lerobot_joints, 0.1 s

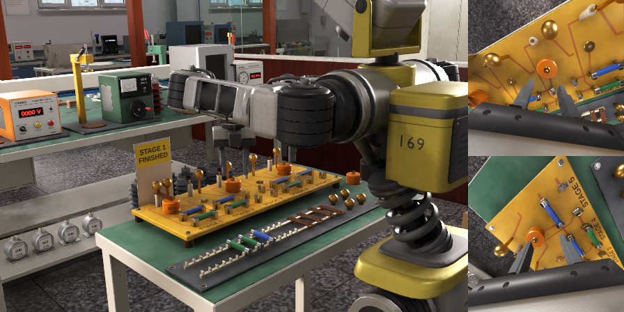R joints 78 44 -79 89 81 -93 159, 495 -226 93, 0 0 -100, -91 41 0, 53. L joints 94 5 -102 69 -82 81 -154, 493 -14 93, 0 1 -100, -61 -79 0, 47. Torso joints 388. Base. Camera -460 820 483, 73 -63 -27, -66 -75 -3
{"right_j1.pos": 77.9, "right_j2.pos": 43.8, "right_j3.pos": -78.5, "right_j4.pos": 89.3, "right_j5.pos": 81.1, "right_j6.pos": -92.7, "right_j7.pos": 158.7, "right_grip.pos": 48, "left_j1.pos": 93.6, "left_j2.pos": 5.2, "left_j3.pos": -102.1, "left_j4.pos": 69.5, "left_j5.pos": -82.4, "left_j6.pos": 80.7, "left_j7.pos": -154.1, "left_grip.pos": 42, "t1.pos": 388.0, "forward.pos": 0.0, "left.pos": 0.0, "turn_left.pos": 0.0}

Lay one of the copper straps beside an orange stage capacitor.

{"right_j1.pos": 78.4, "right_j2.pos": 47.6, "right_j3.pos": -80.2, "right_j4.pos": 102.5, "right_j5.pos": 82.8, "right_j6.pos": -92.8, "right_j7.pos": 146.9, "right_grip.pos": 27, "left_j1.pos": 96.6, "left_j2.pos": 12.7, "left_j3.pos": -103.8, "left_j4.pos": 85.6, "left_j5.pos": -81.0, "left_j6.pos": 80.3, "left_j7.pos": -139.3, "left_grip.pos": 29, "t1.pos": 389.2, "forward.pos": 0.0, "left.pos": 0.0, "turn_left.pos": 0.0}
